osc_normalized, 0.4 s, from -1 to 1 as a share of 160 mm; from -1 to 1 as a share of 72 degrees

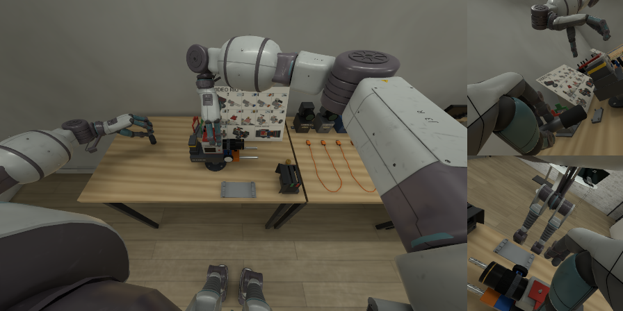R 558 146 251, 10 -5 -99, -99 -13 -10, 114, tips 23 -12 153, 33 126 155, 9 120 155. L 590 515 156, 40 -50 -77, -47 61 -64, 14, tips 22 -39 153, 34 -73 155, 9 -74 154. Base. Head 8 54. Camera 100 10 718, 58 8 -81, 14 -99 0

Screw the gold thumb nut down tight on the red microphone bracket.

[0.003, -0.025, 0.013, 0.000, 0.000, 0.000, -0.86, -0.001, 0.045, 0.006, -0.001, -0.016, 0.002, 0.003, -0.012, -0.004, 0.000, 0.000, 0.000, 0.000, 0.000, 0.000, 1.00, 0.000, 0.000, 0.000, 0.000, 0.000, 0.000, 0.000, 0.000, 0.000, 0.000, 0.000, 0.000, 0.000, 0.000]
